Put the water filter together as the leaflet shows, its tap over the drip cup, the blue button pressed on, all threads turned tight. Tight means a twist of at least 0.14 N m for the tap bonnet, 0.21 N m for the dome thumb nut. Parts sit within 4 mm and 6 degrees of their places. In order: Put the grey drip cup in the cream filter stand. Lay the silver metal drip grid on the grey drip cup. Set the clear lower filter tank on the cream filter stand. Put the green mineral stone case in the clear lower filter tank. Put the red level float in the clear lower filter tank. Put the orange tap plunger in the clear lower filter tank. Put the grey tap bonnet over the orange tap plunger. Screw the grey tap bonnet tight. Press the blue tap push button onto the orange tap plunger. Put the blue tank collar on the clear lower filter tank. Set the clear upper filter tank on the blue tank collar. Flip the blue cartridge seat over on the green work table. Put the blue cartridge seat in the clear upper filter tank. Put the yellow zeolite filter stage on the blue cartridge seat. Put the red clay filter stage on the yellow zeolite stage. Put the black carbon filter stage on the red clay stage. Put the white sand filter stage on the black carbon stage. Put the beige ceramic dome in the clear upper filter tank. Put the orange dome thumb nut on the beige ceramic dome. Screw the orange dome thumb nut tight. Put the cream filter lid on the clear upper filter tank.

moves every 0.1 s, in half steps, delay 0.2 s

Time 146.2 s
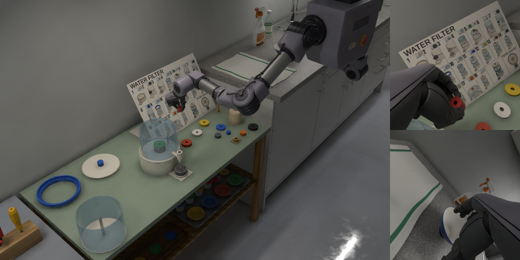C535 R638732801505595531430482569096t515488623i526605624m505606625r484606622l460602603e698734719 L469752663517597515567500425017t515468624i522437625m505436625r488458556l472460551e540698587

L456506427490488502500
L472518448492492503500
L485538472
L495556488
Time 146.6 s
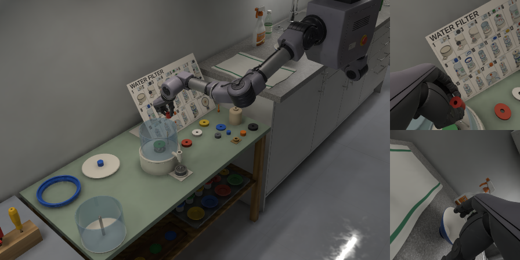C535 R638732801506595531430482569096t515488623i526605624m505606625r484606622l460602603e698734719 L457749644517598510574494433017t515468624i522437625m505436625r488458556l472460551e536687582

L498560499500498500500
L500552500
L500530500
L500510500
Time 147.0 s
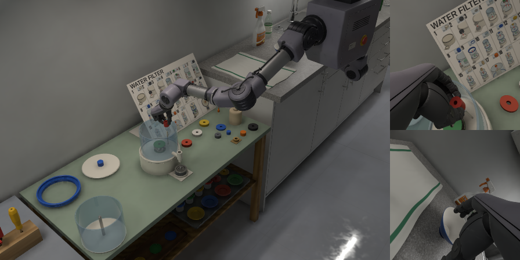C535 R638732801506595531430482569096t515488623i526605624m505606625r484606622l460602603e698734719 L455759640516598508575493435017t515468624i522437625m505436625r488458556l472460551e537695587

hold
hold
L502508501
L502516501501500503500
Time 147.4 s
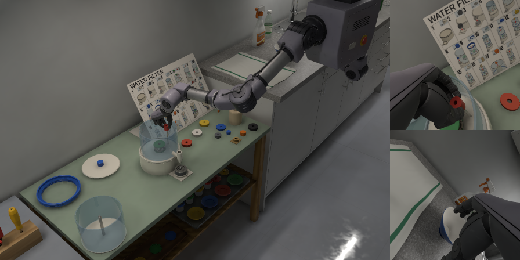C535 R638732801506595531430482569096t515488623i526605624m505606625r484606622l460602603e698734719 L455763640516598508576493435017t515468624i522437625m505436625r488458556l472460551e538698589

L501518503
L500518500
L500524500t503483494r500499500
L500536500
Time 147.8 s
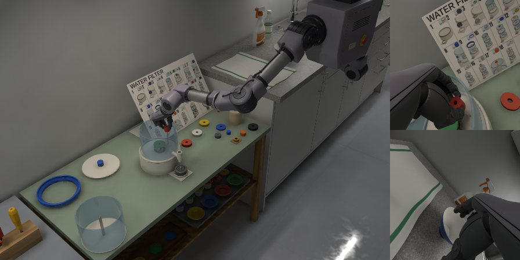C535 R638732801506595531430482569096t515488623i526605624m505606625r484606622l460602603e698734719 L455765641515598509576494435017t515468624i522437625m505436625r488458556l472460551e539699590

L500562500
L498580499
L500576500
L500556500
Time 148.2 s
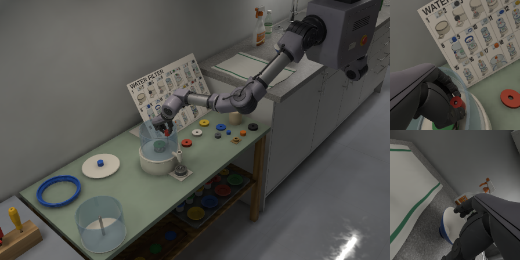C535 R638732801506595531430482569096t515488623i526605624m505606625r484606622l460602603e698734719 L455773640515598509576494435017t516469624i522437625m505436625r488457556l472460551e540704595

L500530500t501483494
L500510500
L500502500
hold
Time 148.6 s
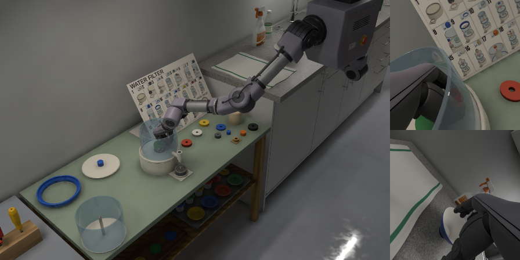C535 R638732801506595531430482569096t515488623i526605624m505606625r484606622l460602603e698734719 L455785641515598509576495435017t516469624i522437625m505437624r488457556l472460551e539708604

Lt500487496i500506498m500507497
Lt500495499i500502499m500502499
L500500500t501500500i500499500m500499500
L500498500t500501500
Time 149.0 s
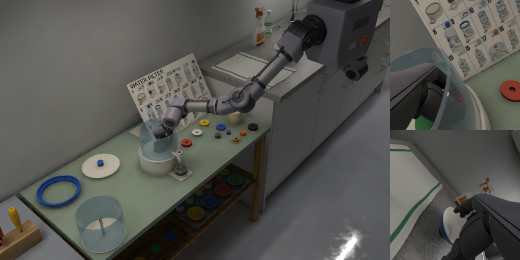C535 R638732801506595531430482569096t515488623i526605624m505606625r484606622l460602603e698734719 L454785641515599509576495435017t516469624i522437625m505437624r488457556l472460551e539709604

Li500499500m500499500
L500496500t500501500i500499500m500499500
L500486500t500502500i500497500m500497500
L500460500t500506500i500495500m500495500r500501503l500501502
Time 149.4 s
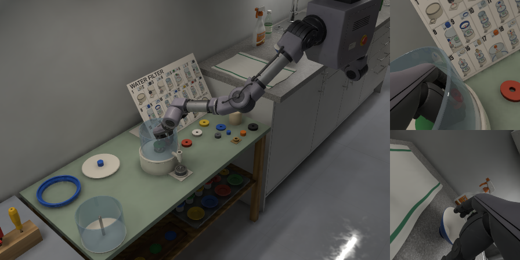C535 R638732801506595531430482569096t515488623i526605624m505606625r484606622l460602603e698734719 L455785641515599509576494435021t516471624i522436625m505435625r488457556l472460551e539708604

L499430497t499505500r500502506l501502505
L499404497i500497500r500503507l501502507
L500394500r500502506
L501406503i500499500r500501504l500500504
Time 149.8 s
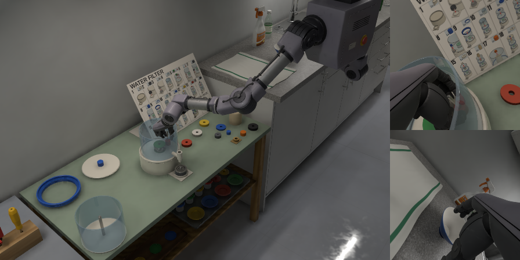C535 R638732801506595531430482569096t515488623i526605624m505606625r484606622l460602603e698734719 L455777641515599509576494435030t516476624i522431625m505430625r488458559l473461553e540706598

L503422504501502498500
L506448510501504498500
L515464523503512499500m500500501r500500501
L536478554505526498500
